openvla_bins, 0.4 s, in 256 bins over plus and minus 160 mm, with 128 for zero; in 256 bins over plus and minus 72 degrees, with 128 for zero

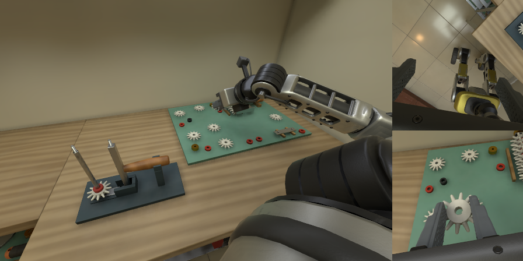R 85 -94 544, -37 7 93, 88 -28 37, 32. L -396 -8 -39, 0 80 60, 70 -43 58, 110. Base. Head -46 37. Camera 1270, 0 -80 -60

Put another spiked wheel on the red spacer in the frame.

56 125 72 127 127 127 59 128 128 128 128 128 128 255 128 128 128 128 128
